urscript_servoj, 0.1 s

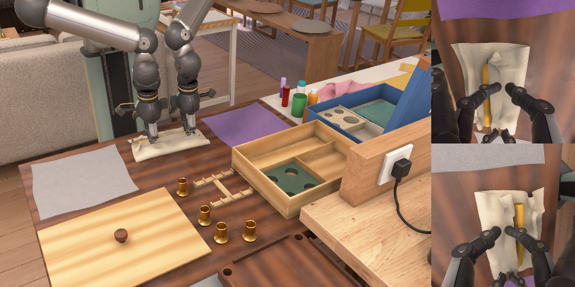R joints 103 22 -115 88 -72 20 -15, 541 -120 857, -14 3 -99, -98 16 14, 4, tips 0 -12 145, 23 102 129, 0 10 147, -23 102 129. L joints 106 -1 -124 72 -65 32 -27, 560 0 857, -13 2 -99, 98 -17 -13, 5, tips 0 12 145, 23 -95 136, 0 -10 146, -23 -98 133. Torso joints 676. Base. Camera 1503 -515 1505, -70 46 -55, 55 83 0
servoj([1.7910, 0.3764, -2.0023, 1.5283, -1.2618, 0.3536, -0.2700]) # right
rq_move(246) # right
set_thumb([0.000, -0.012, 0.145]) # right
set_index([0.023, 0.102, 0.129]) # right
set_middle([0.000, 0.010, 0.147]) # right
set_ring([-0.023, 0.102, 0.129]) # right
servoj([1.8441, -0.0258, -2.1560, 1.2548, -1.1369, 0.5513, -0.4636]) # left
rq_move(246) # left
set_thumb([0.000, 0.012, 0.145]) # left
set_index([0.023, -0.095, 0.136]) # left
set_middle([0.000, -0.010, 0.146]) # left
set_ring([-0.023, -0.098, 0.133]) # left
set_torso([0.676])
set_base([0.000, 0.000, 0.0000])

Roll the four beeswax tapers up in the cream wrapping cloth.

servoj([1.7909, 0.3742, -2.0024, 1.5251, -1.2618, 0.3544, -0.2710]) # right
set_middle([0.000, 0.011, 0.147]) # right
set_ring([-0.023, 0.103, 0.129]) # right
servoj([1.8494, -0.0271, -2.1639, 1.2556, -1.1283, 0.5581, -0.4607]) # left
rq_move(245) # left
set_index([0.023, -0.100, 0.131]) # left
set_middle([0.000, -0.011, 0.146]) # left
set_ring([-0.023, -0.103, 0.128]) # left
